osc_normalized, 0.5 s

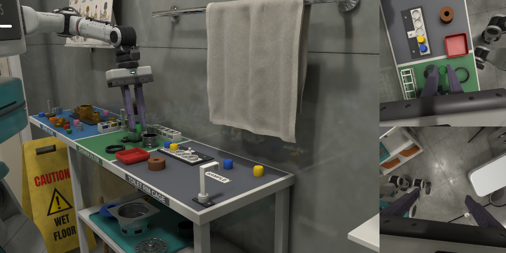R 263 -390 313, 0 0 -100, 0 -100 0, 128. L 361 307 80, 11 -17 -98, -83 -56 0, 23. Base. Camera 514 -765 352, 0 97 -26, 100 -1 -4

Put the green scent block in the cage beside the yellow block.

[0.000, 0.000, 0.000, 0.000, 0.000, 0.000, -1.00, 0.620, -0.378, -0.074, 0.014, 0.010, 0.068, 0.71, 0.000, 0.000, 0.000]
